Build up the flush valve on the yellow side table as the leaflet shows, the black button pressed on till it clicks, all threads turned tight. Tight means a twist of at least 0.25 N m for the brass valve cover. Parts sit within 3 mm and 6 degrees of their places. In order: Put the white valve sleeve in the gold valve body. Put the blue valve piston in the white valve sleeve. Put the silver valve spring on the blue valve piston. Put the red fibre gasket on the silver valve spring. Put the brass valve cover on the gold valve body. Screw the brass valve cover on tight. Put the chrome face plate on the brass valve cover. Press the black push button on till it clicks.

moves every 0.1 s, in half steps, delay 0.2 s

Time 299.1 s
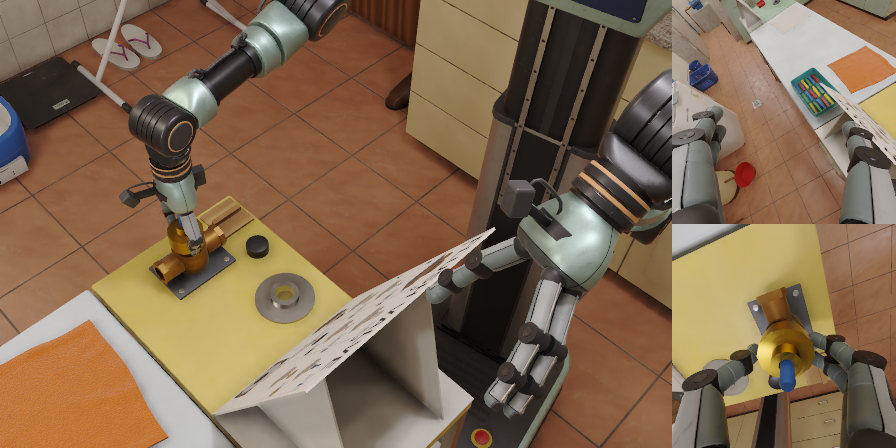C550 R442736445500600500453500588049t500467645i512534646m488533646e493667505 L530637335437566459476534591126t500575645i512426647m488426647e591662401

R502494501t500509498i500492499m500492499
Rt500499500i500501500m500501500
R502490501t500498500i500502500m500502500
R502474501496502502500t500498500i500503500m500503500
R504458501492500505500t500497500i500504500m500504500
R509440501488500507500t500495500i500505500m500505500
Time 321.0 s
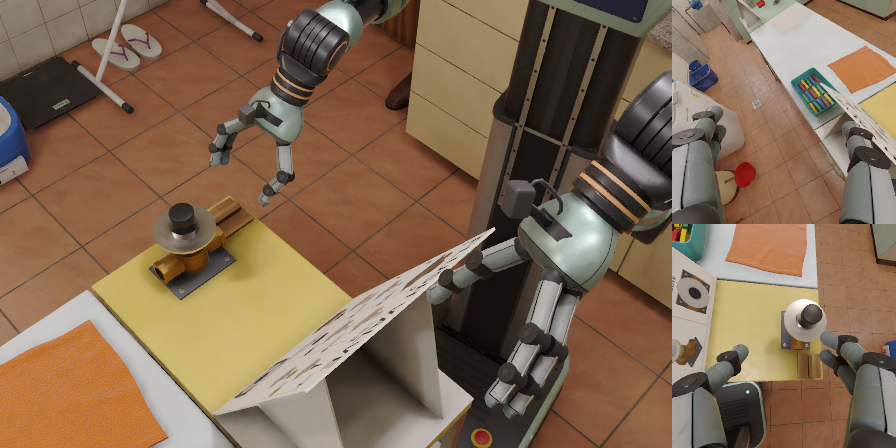C550 R467705447453583471428482567079t500451645i512548647m488548647e534665533 L530637335437566459476534591126t500575645i512426647m488426647e591662401

done
